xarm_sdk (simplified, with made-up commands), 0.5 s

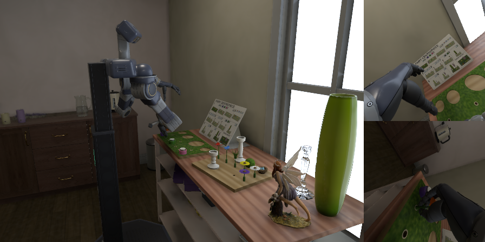R 353 335 47, 42 9 -90, -9 99 6, 2, tips 15 36 124, 24 53 125, 6 54 125, -10 43 56, -22 42 51. L 400 301 333, 34 -4 -94, -93 11 -35, 96, tips 15 12 123, 21 -106 124, 4 -106 125, -13 -107 122, -28 -104 102. Base. Camera -206 -1472 638, 35 90 -25, 93 -36 -2
right.set_servo_cartesian([353.0, 334.6, 46.9, 176.0, 25.4, -176.6])
right.set_gripper_position(20)
right.move_thumb(14.5, 36.2, 124.2)
right.move_index(24.1, 53.2, 125.4)
right.move_middle(6.0, 53.8, 125.0)
right.move_ring(-9.8, 42.5, 56.0)
right.move_little(-21.7, 41.6, 51.3)
left.set_servo_cartesian([400.5, 301.1, 333.5, -159.8, -0.1, -96.7])
left.set_gripper_position(850)
left.move_thumb(15.0, 12.0, 123.1)
left.move_index(21.1, -105.6, 124.2)
left.move_middle(4.0, -106.2, 125.3)
left.move_ring(-12.6, -106.9, 121.5)
left.move_little(-28.2, -104.4, 102.2)
base.move(0.0, 0.0, 0.0)

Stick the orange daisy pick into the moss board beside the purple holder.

right.set_servo_cartesian([353.6, 334.2, 34.1, 176.1, 25.3, -176.6])
right.set_gripper_position(0)
right.move_thumb(17.6, 53.8, 117.9)
right.move_index(21.8, 43.3, 120.9)
right.move_middle(5.4, 46.8, 121.4)
right.move_ring(-10.2, 41.9, 56.2)
right.move_little(-21.2, 41.2, 52.2)
left.set_servo_cartesian([400.7, 301.2, 333.4, -159.8, -0.1, -96.7])
base.move(0.0, 0.1, 0.0)
